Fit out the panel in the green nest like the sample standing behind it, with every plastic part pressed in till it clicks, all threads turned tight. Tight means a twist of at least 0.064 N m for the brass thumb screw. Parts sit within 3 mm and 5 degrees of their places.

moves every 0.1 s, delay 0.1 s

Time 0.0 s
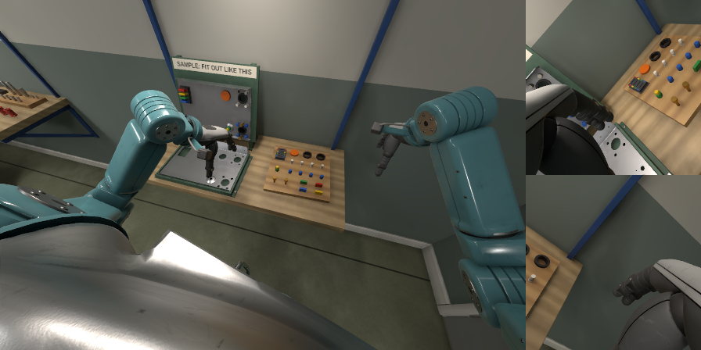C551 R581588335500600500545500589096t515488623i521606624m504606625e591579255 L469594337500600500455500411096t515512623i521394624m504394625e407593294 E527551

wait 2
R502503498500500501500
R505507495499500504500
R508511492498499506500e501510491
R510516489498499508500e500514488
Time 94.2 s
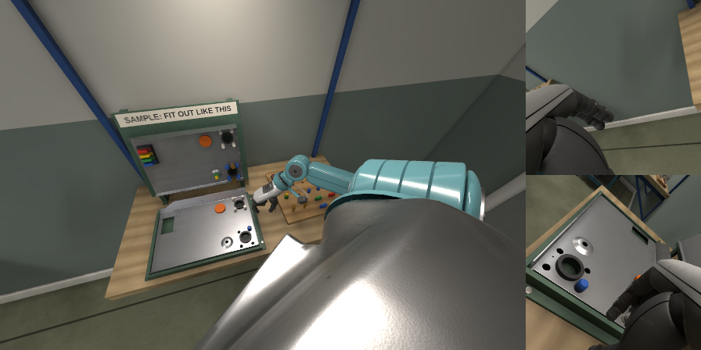C546 R502641340500600500400500491019t515523625i515571625m507543574e585588308 L387596224500600500576500435096t515512623i521394624m504394625e406571139 E450546

R541501529
R541500529500499499500
R542500529500498499500
R541500528
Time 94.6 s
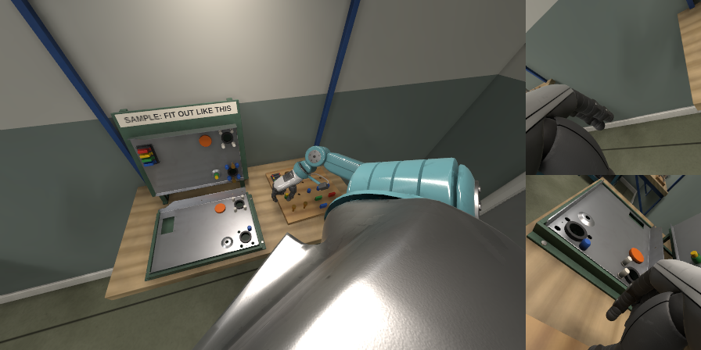C546 R520641353500600500401500489019t515523625i515571625m507543574e591582307 L387596224500600500576500435096t515512623i521394624m504394625e406571139 E450546

R541501528
R541501529500499500500
R541501529500498499500
R539501527
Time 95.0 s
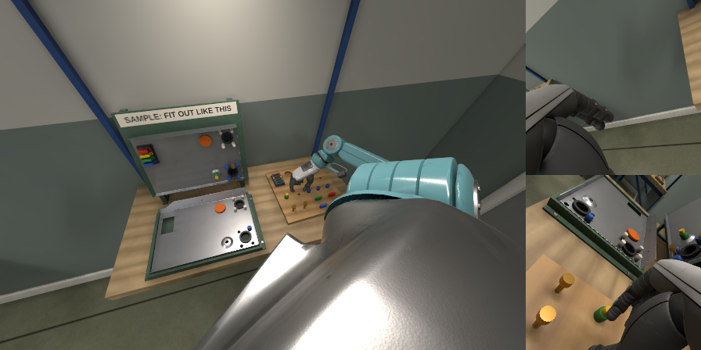C546 R540641366499600499401499487019t515523625i515571625m507543574e592579310 L387596224500600500576500435096t515512623i521394624m504394625e406571139 E450546

R530504520501499499500
R519508513
R509507506
hold
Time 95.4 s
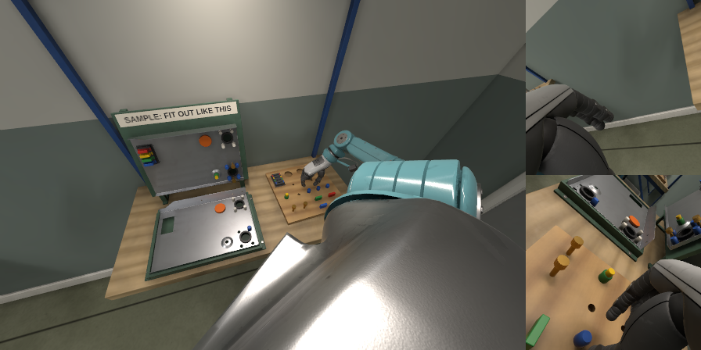C546 R549643373500600500401500486019t515523625i515571625m507543574e590578313 L387596224500600500576500435096t515512623i521394624m504394625e406571139 E450546

hold
R499500500500500500500
hold
R500502499t500504500i500497500
R501510495t500506500i500495500
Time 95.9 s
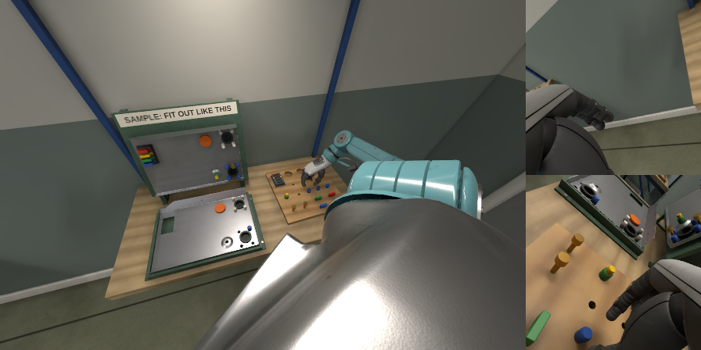C546 R549643373500600500401500486019t515523625i515571625m507543574e590578314 L387596224500600500576500435096t515512623i521394624m504394625e406571139 E450546

R502518492
R501517494t500505500i500495500
R500511498t500505500i500495500
R500505500t500505500i500495500
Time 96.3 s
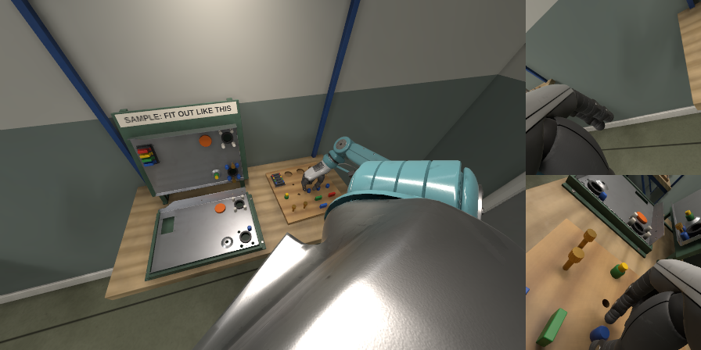C546 R550649371500600500401500486011t515529625i516566626m507543574e589581312 L387596224500600500576500435096t515512623i521394624m504394625e406571139 E450546

Rt500505500i500494500
Rt499505500i500494500
R500499500t500503499i500497499
R500492500t501508497i502492497m500500499
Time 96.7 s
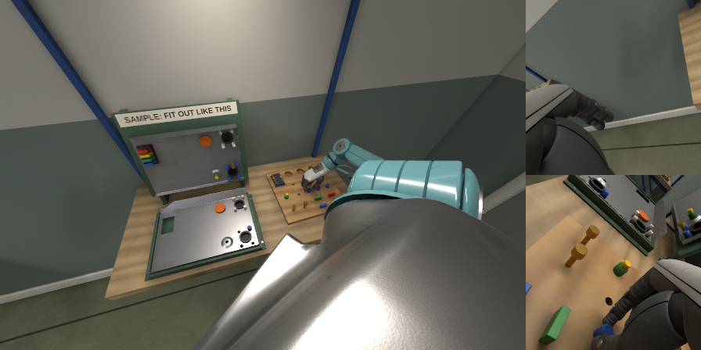C546 R550650371500600500401500486004t515533625i515561626m507543574e588581312 L387596224500600500576500435096t515512623i521394624m504394625e406571139 E450546

R499482500t501513495i502487495m500500497
R495471496500499500500t501515495i502486495
R490465489i502486495m500500497
R478475478499497500500t502514495m500500497e512492489
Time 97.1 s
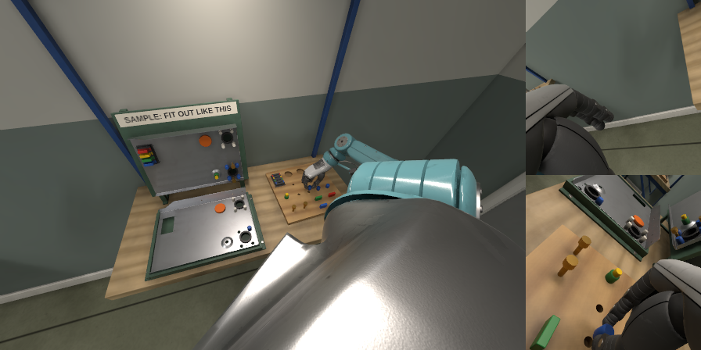C546 R549643370500600500401500486002t515534624i516560625m507543571e591579311 L387596224500600500576499435096t515512623i521394624m504394625e406571139 E450546

R467491468499496501500m500500497e508499488
R462499463499495501500m500500497e505504487
R461500462500495501500e502505489
R461500462500495502500m500500497e500505492
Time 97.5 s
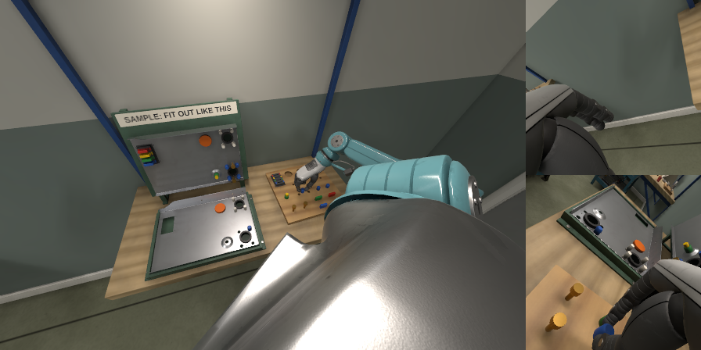C546 R537636358500600500402500480002t515534624i516560625m507543568e595577306 L387595224500600500576499435096t515512623i521394624m504394625e406571139 E450546

R462500462499495502500
R462500463499495501500m500500497
R461500463500495501500
R461500463500495502500
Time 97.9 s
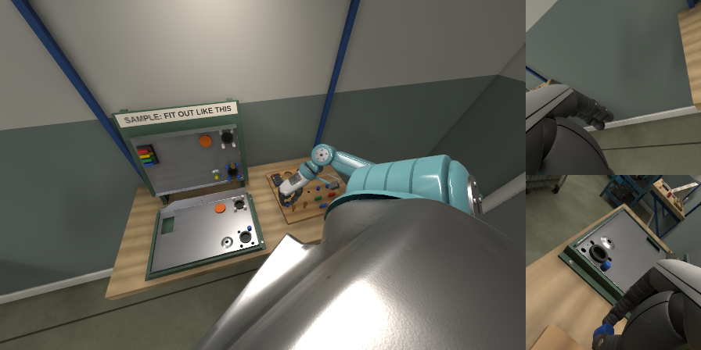C546 R520637341499600499404499473002t515534624i516560625m507544565e595580304 L387596224500600500576499435096t515512623i521394624m504394625e406571139 E450546

R461500462499495502500m500501499
R462500463499495501500
R462501463499496501500
R464506465500496501500
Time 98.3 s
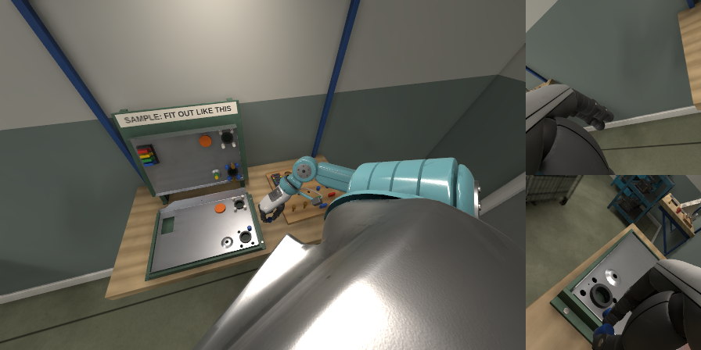C546 R503637325497600499406497466003t515534624i516560625m507544563e590584307 L387596224500600500576499435096t515512623i521394624m504394625e406571139 E450546

R468512469500496501500
R481519481e484521492
R493523493499499501500
R500516499
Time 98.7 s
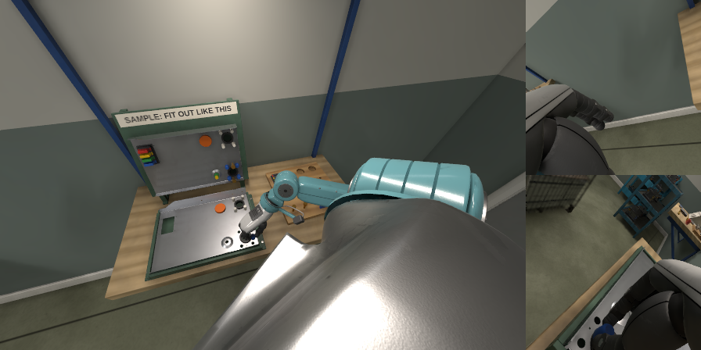C546 R490641313497600499408497461003t515534624i516560625m507544563e582592307 L387596224500600500576499435096t515512623i521394624m504394625e406571139 E450546

hold
hold
hold
hold
hold
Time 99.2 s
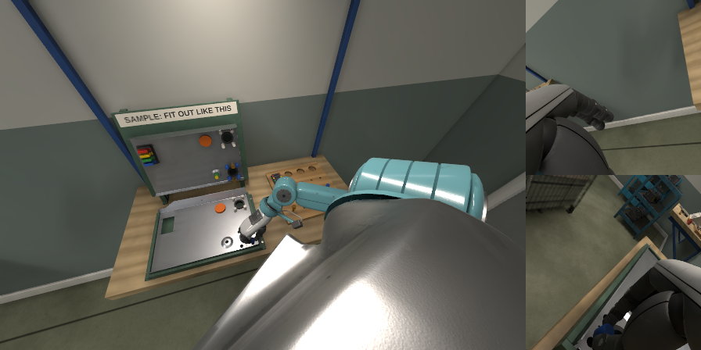C546 R490645312496600498408496461003t515534624i516560625m507544563e581594306 L387596224500600500576500435096t515512623i521394624m504394625e406571139 E450546

R500500501
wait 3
R501504501
R501507501
R501508500
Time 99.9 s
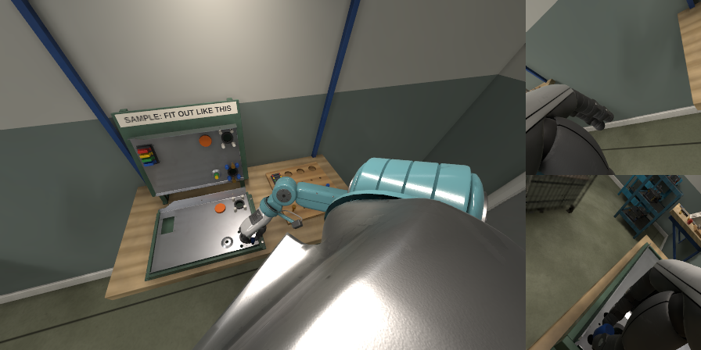C546 R490647313496600498408496461003t515534624i516560625m507544563e581594306 L387596224500600500576499435096t515512623i521394624m504394625e406571139 E450546

R500506500
R500505500
R500505500
hold
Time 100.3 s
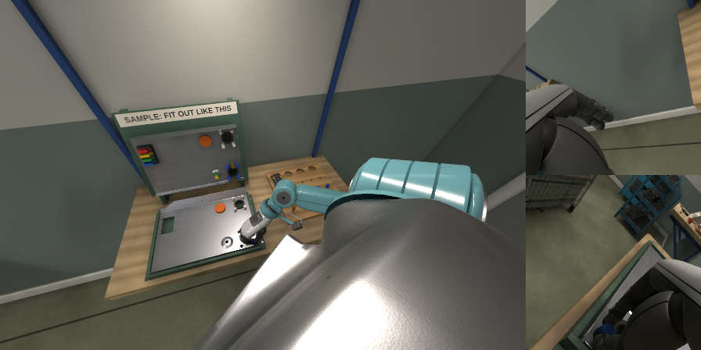C546 R490649313496600498408495461003t515535624i516560625m507544563e581594305 L387596224500600500576499435096t515512623i521394624m504394625e406571139 E450546

hold
hold
R500500500t501507498i501492498
R500499500500501500500t500499500i500499500
Ri500501500
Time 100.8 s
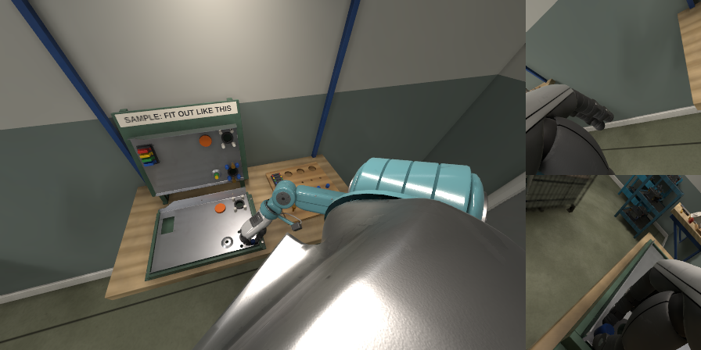C546 R490650313496600498408496461003t515535624i516560626m507544563e581594305 L387596224500600500576499435096t515512623i521394624m504394625e406571139 E450546

R499500500500499500500t500499500i500501500
R499500500t500498500i500502500
R500498500t500497500i500502500
R500495500t500495500i500505499m500500503
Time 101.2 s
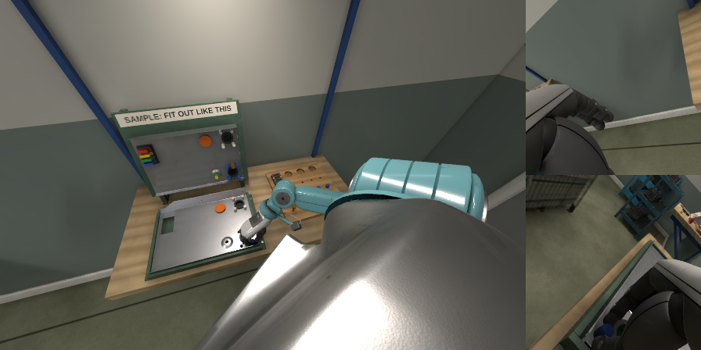C546 R490649313496600498408496461006t515532624i515562626m507544563e580594305 L387596224500600500576499435096t515512623i521394624m504394625e406571139 E450546

R500492499m500499504
R499490499501500498500i500503500m500498505
R497490499502500496500m499499507
R490493497m499500506
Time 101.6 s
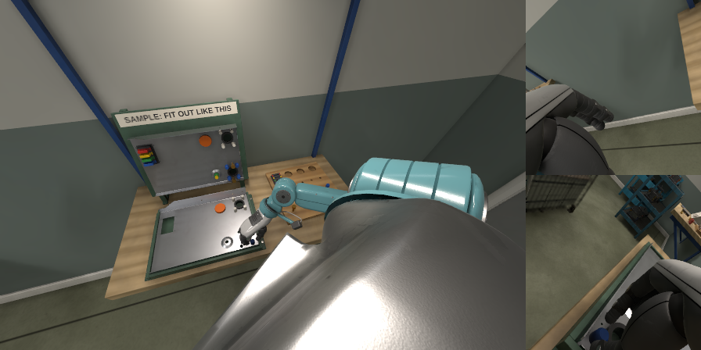C546 R490646312498600499408498461012t515528624i515567625m507543568e580594307 L387596224500600500576500435096t515512623i521394624m504394625e406571139 E450546

R485497496m500501504
R488501496
R494504498m500501502
R498509499
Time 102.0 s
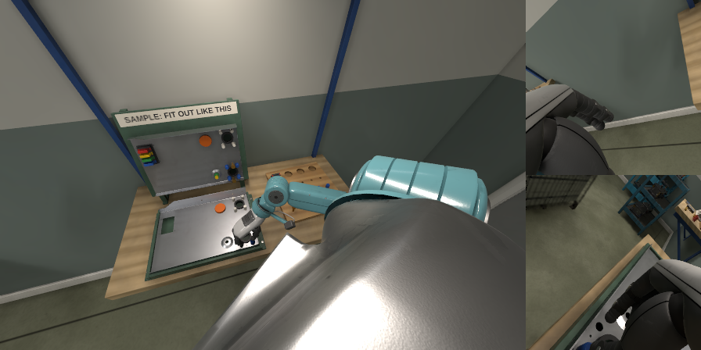C546 R485645311500600500408500461013t515528624i516567626m507543573e576597307 L387596224500600500576499435096t515512623i521394624m504394625e406571139 E450546

R500512500
R501515500
R501517500t499499501
hold
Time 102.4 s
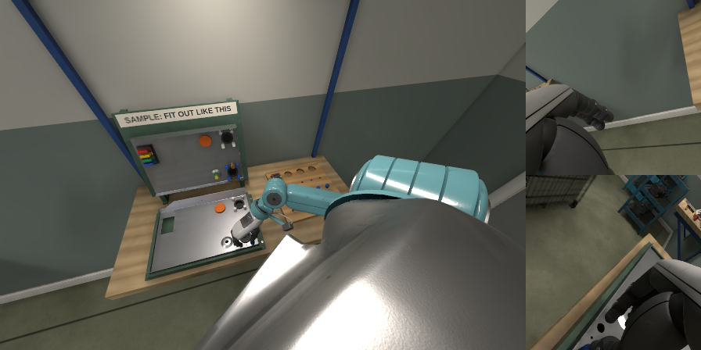C546 R484646311500600500408500461014t516527624i516567626m506544574e575597308 L387596224500600500576500435096t515512623i521394624m504394625e406571139 E450546

R502517499499500500500
hold
Rt498500502
R502515500t498495502i500503500
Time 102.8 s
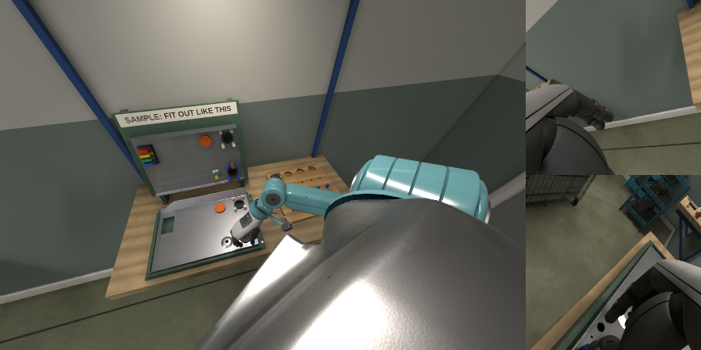C546 R484646312501600501408501461014t516527623i516567626m506544574e574598308 L387596224500600500576500435096t515512623i521394624m504394625e406571139 E450546

R502508500
R502499500t497494501
R505487503t498493501e507495500
R510477508500501502500
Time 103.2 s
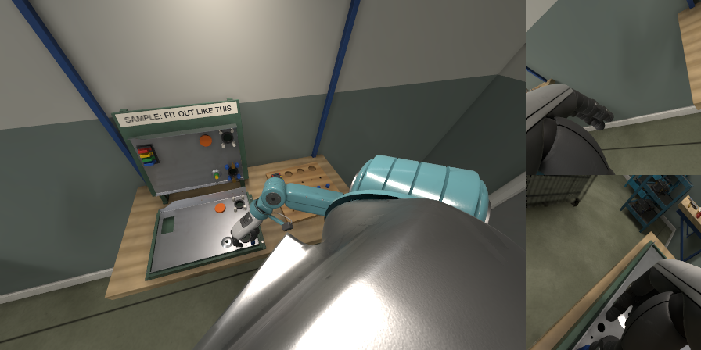C546 R485646311502600500408502461017t515525625i516570626m506544574e575597308 L387596224501600500576499435096t515512623i521394624m504394625e406571139 E450546

R522481519500503501500t501500500
R534491529499504500500t501502499
R540497535500504500500e530472498
R542499537500504500500e526477493
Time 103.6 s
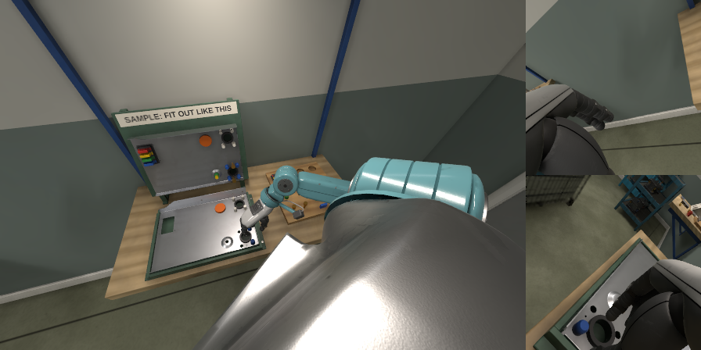C546 R494639319500600500407500464020t514522625i516570626m506544574e583589310 L387596224500600500576500435096t515512623i521394624m504394625e406571139 E450546

R542500536500504500500t501500500
R541501535500504500500
R541501536500505500500
R541500536500505499500
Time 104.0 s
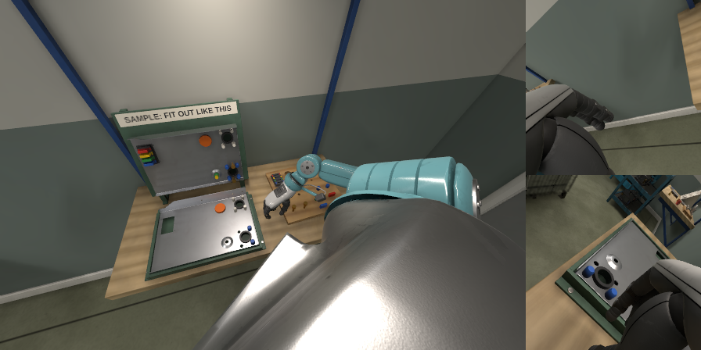C546 R514639336499600500404499471020t515523624i516570626m506544574e594579305 L387596224500600500576499435096t515512623i521394624m504394625e406571139 E450546

R541500536501504499500
R541501535501504499500
R542501535500505499500
R541500536500505499500
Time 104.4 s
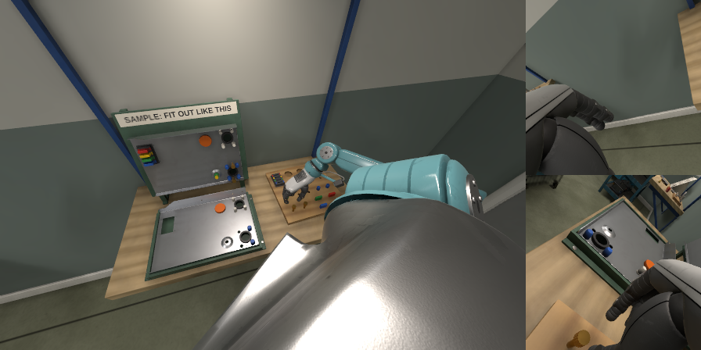C546 R530639350499600500403500477020t515523624i516570626m506544574e596578304 L387596224500600500576500435096t515512623i521394624m504394625e406571139 E450546

R541500536500504500500
R541500536500504500500
R541500536501505499500
R539502534501504499500
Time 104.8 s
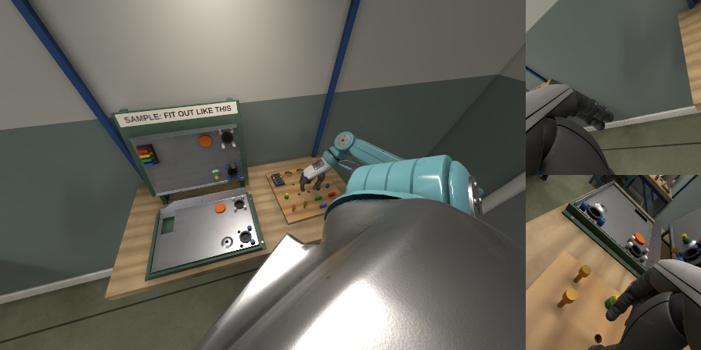C546 R548638365499600499401499483020t515523624i516570626m506544574e595576308 L387596224500600500576500435096t515512623i521394624m504394625e406571139 E450546

R528510525500503499500
R516516514
R507512506
R502505502
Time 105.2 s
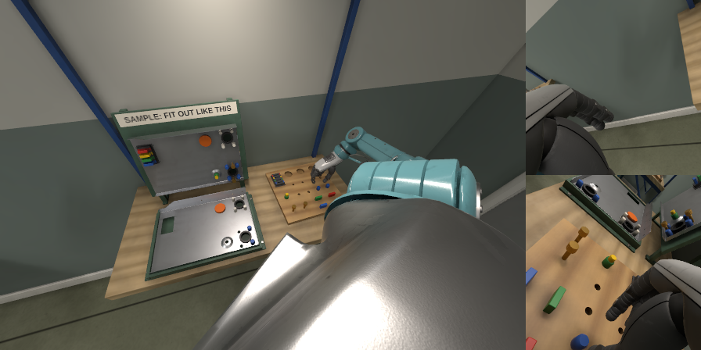C546 R560642376499600499401499488020t515523624i516570626m506544574e590576315 L387596224500600500576499435096t515512623i521394624m504394625e406571139 E450546

hold
R500500500
R500502499t500503500i500497500
R501510495t500505500i500494500
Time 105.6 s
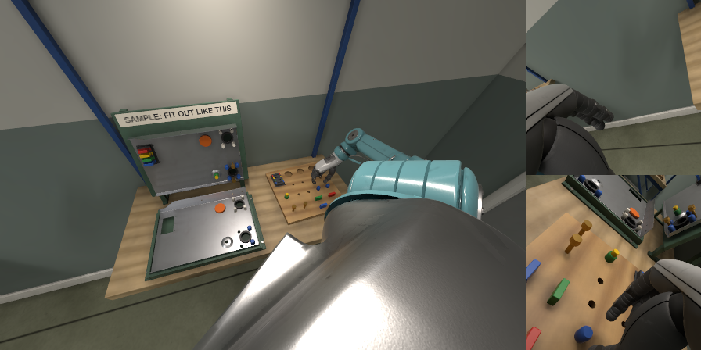C546 R561643376500600500401500488019t515523624i516570626m506544574e589576316 L387596224500600500576499435096t515512623i521394624m504394625e406571139 E450546

R501518492t500505500
R501516494500501500500t500505500i500494500
R501511498t500504500i500494500
Rt500504500i500494500
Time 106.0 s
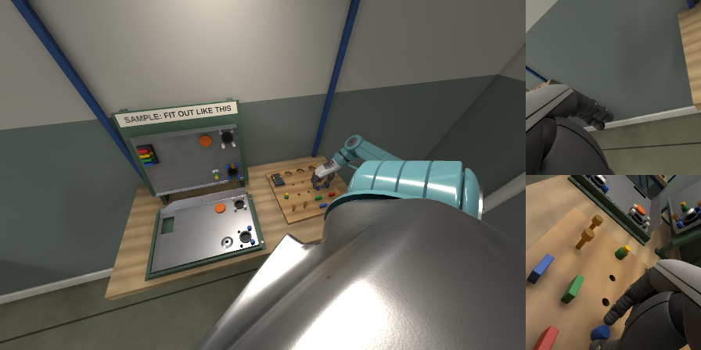C546 R561649374500600500401500488010t515529624i516563626m506544574e589579315 L387596224500600500576499435096t515512623i521394624m504394625e406571139 E450546

Rt499504500i500494500
R500500500t500504500i500499500
R500499500t500501500i501496499
R500493500t501506498i502491497m500499499e505493500
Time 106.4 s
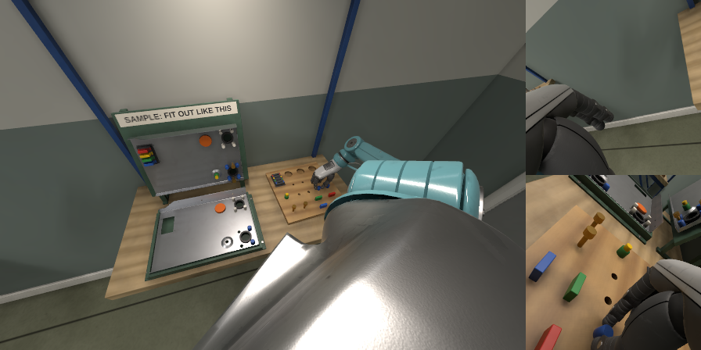C546 R561650374500600500401500489005t515532625i516560626m506544574e588579315 L387596224500600500576499435096t515512623i521394624m504394625e406571139 E450546

R499484500t501511496i502485495m500500497
R497472498500499500500t501515495i502484494
R491466494500498500500m500500497
R477475486500496500500m500500497
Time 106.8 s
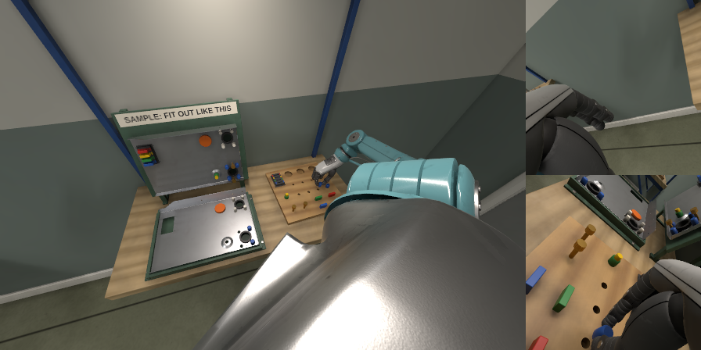C546 R559639373500600500401500487004t515532624i516558626m506544572e593574313 L387596224500600500576499435096t515512623i521394624m504394625e406571139 E450546

R464489478499495501500m500500497
R458497474499494501500t502515496m500500497
R457499474500494501500e501503495
R456500474500494501500m500500497e500501499
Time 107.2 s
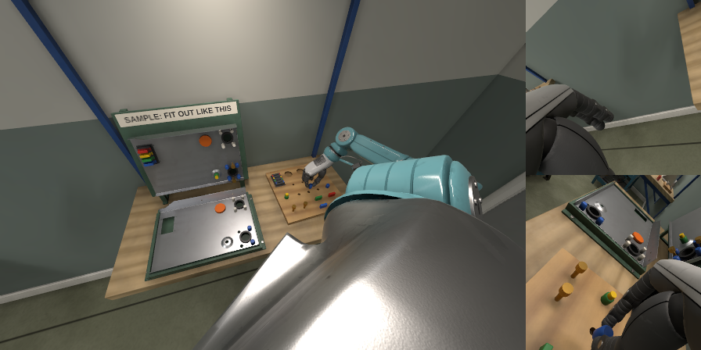C546 R545636364500600500402500480004t515533624i516558626m506544568e595575309 L387596224500600500576499435096t515512623i521394624m504394625e406571139 E450546

R456500473499493501500
R456500474499493502500m500500497
R457500474500494502500
R457500474500494501500m500500497
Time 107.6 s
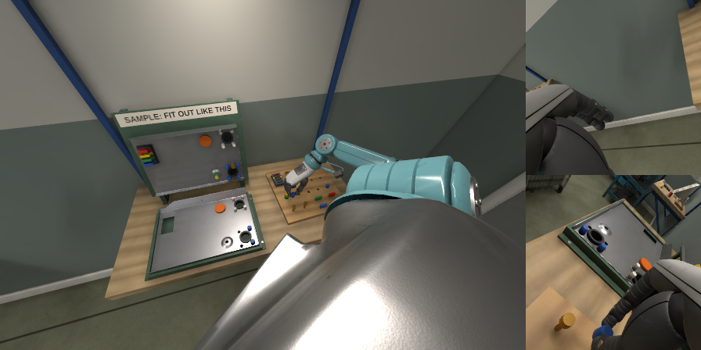C546 R526636353499600499404499470004t515533624i516558626m506544565e594576310 L387596224500600500576499435096t515512623i521394624m504394625e406571139 E450546

R457500474500493501500
R456500474499493501500
R456500474499494501500
R457500474500494501500
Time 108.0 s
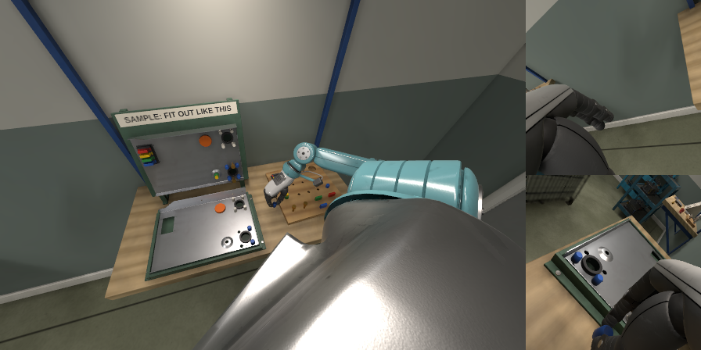C546 R507636341498600499408498461004t515533624i516558626m507544563e589578315 L387596224500600500576499435096t515512623i521394624m504394625e406571139 E450546

R457500474500494502500
R456500474499493502500
R457501474499493501500
R461507476500494501500
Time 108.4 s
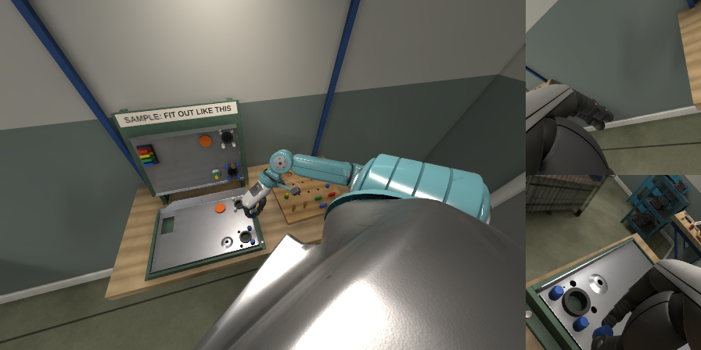C546 R486637329497600498413497451004t515533624i516558626m507544563e574586322 L387596224500600500576499435096t515512623i521394624m504394625e406571139 E450546

R467514480500496501500
R480520488
R493522496500499501500
R500514499
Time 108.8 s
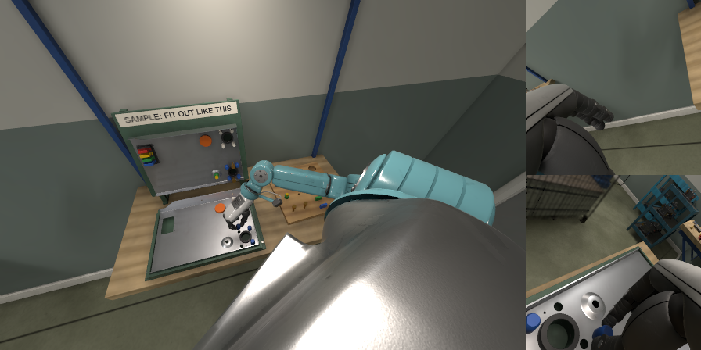C546 R477643323497600498415496448004t515533624i516558626m507544563e566593321 L387596224500600500576499435096t515512623i521394624m504394625e406571139 E450546

R501505500
hold
hold
R499502499503500495500
R498504499506500491500
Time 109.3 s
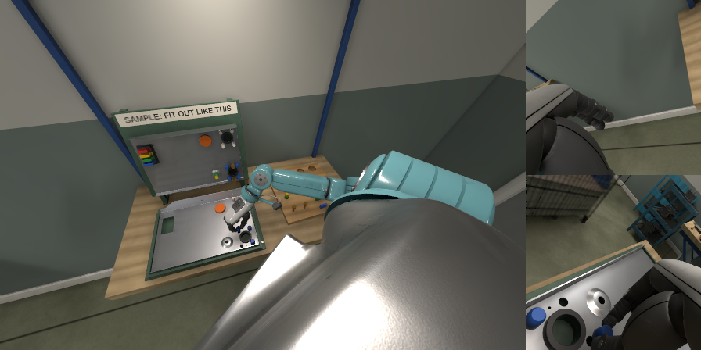C546 R477646323497600498415497448004t515533624i516558626m507544563e565594320 L387596224500600500576499435096t515512623i521394624m504394625e406571139 E450546

R497504500505500494500
R499504500502500498500
R501505500
R500505500
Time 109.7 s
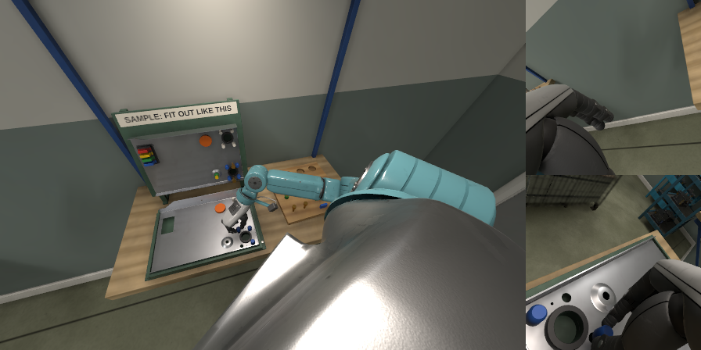C546 R476648323505600504415506448004t515533624i516558626m507544563e562595321 L387596224500600500576499435096t515512623i521394624m504394625e406571139 E450546

R500505500
R500505500
hold
R500501500
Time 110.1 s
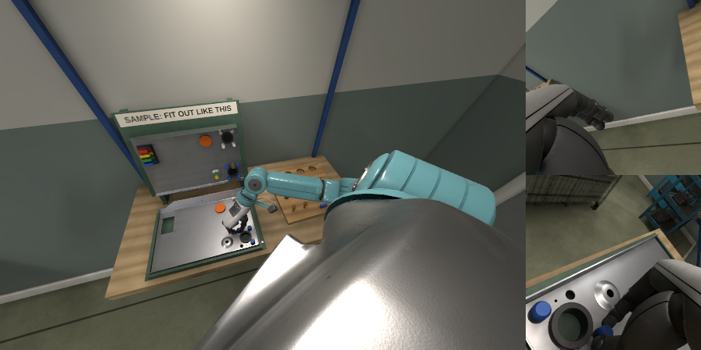C546 R476650323504600504415506447004t515533624i516558626m507544563e562596320 L387596224500600500576499435096t515512623i521394624m504394625e406571139 E450546

hold
hold
Rt501507498i501493498
R501500501500501500500t500501500i500500501
Rt500499500i500501500
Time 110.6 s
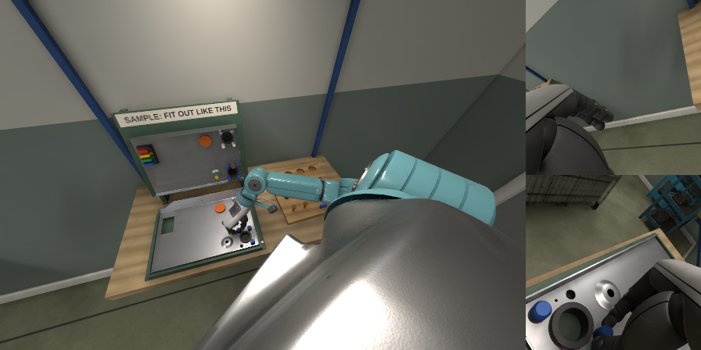C546 R476650323504600504415506448004t515532624i516558626m507544563e562596320 L387596224500600500576499435096t515512623i521394624m504394625e406571139 E450546

R502500501500500500500t500498500i500501499
R501500501500499500500t500497500i500501499
R501499501t500497500i500502499
R500495500t500495500i499506500m500500503
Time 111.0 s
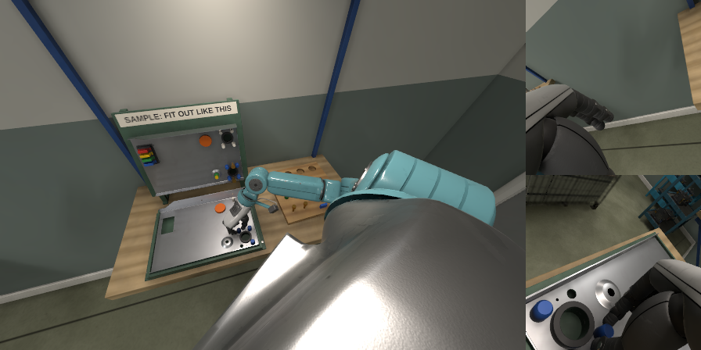C546 R477649323504600504415506448008t515530625i515561626m507544563e563595320 L387596224500600500576499435096t515512623i521394624m504394625e406571139 E450546

R500491500t500497500i499507500m500499504
R500489500498500502500i499504500m500499508
R499489500496500504500i500501500
R492493496497500504500i500499500
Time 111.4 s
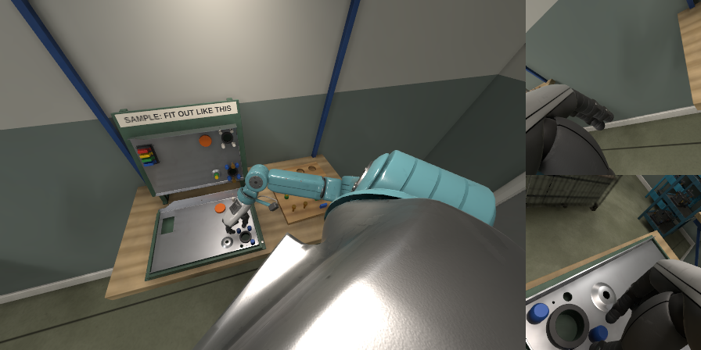C546 R477646323503600502415503447014t515527625i515568626m507543569e564594321 L387596224500600500576499435096t515512623i521394624m504394625e406571139 E450546

R486497492m500501503
R488501493m500500502
R494504497m500500502
R499509499m500500502
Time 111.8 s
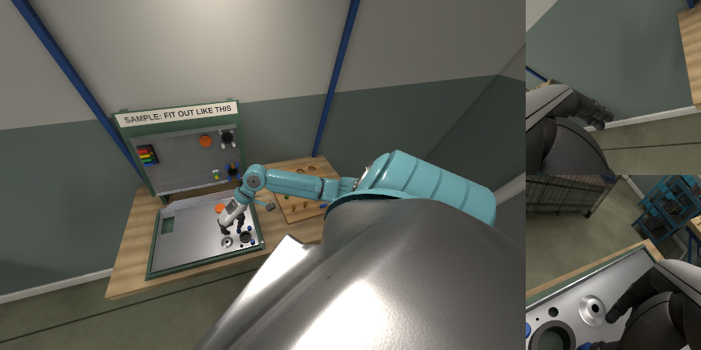C546 R473645321500600500415500447014t515526625i515567626m507543572e561596321 L387596224500600500576499435096t515512623i521394624m504394625e406571139 E450546

R501512499
R501514499t500501500
R501516499
R502517499t500502500
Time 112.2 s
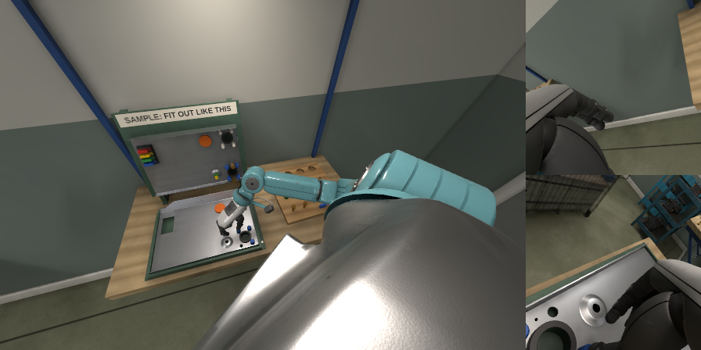C546 R472646321500600501415501448015t515525624i515567626m507543574e560596321 L387596224500600500576500435096t515512623i521394624m504394625e406571139 E450546

hold
hold
hold
R502507499t499498501i500503500
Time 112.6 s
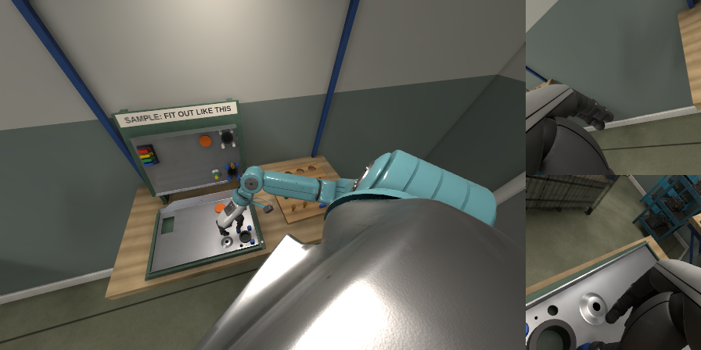C546 R472646321501600502415502448014t516526624i515567626m507543574e559596321 L387596224500600500576500435096t515512623i521394624m504394625e406571139 E450546

R502498499t498497501
R504487501498501502500t499495501e506497500
R509477505499502502500
R524481513499504501500t501499500
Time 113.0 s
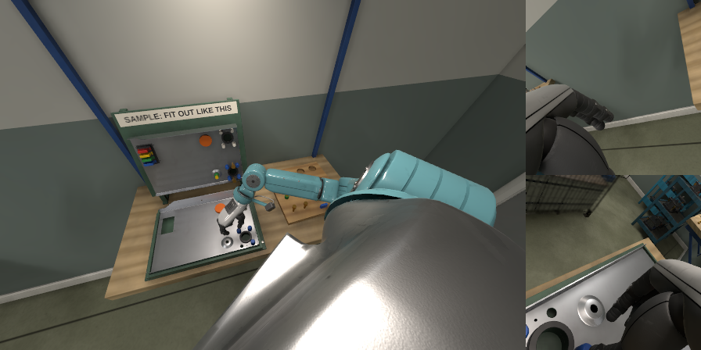C546 R473643321500600500414500448019t514523625i515570626m507543574e561596321 L387595224500600500576499435096t515512623i521394624m504394625e406571139 E450546

R537490522499506500500
R543497526500507500500
R544499527500507500500e537474495
R545500526500508500500
